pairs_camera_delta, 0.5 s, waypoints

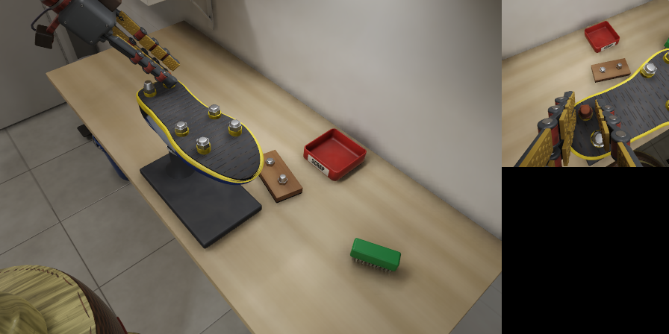R -149 -165 661, 58 42 70, 25 72 -64, 27. Camera 632, -1 -66 -75

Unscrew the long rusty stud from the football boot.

position x=+0 y=-2 z=+1 rotation rx=+0.4 ry=+14.9 rz=+16.5 grip=-15
